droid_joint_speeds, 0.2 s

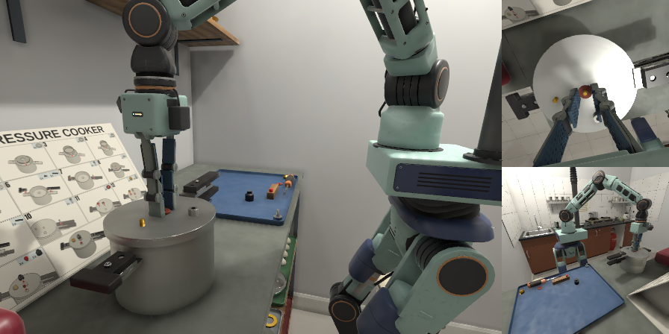R joints -56 47 -30 83 26 57 20, 494 338 955, 0 0 -100, -1 -100 0, 23. Torso joints 402. Base. Camera 235 719 1124, 25 -94 -23, -97 -26 2

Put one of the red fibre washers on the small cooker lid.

[-0.01, -0.02, 0.00, 0.04, 0.00, -0.03, 0.00, 1.00, 0.000, 0.000, 0.000, 0.00]
